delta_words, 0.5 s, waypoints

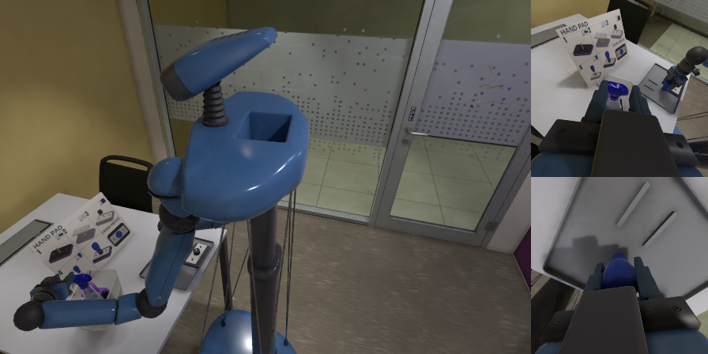R -449 1218 1064, 0 100 0, -49 0 87, 46. L -693 906 708, -20 41 89, 98 0 22, 36. Base. Camera 1281, 0 56 83, 100 0 0

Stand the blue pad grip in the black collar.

R right 65 up 29 away 50 ccw 29 close 10 L right 1 B500500500
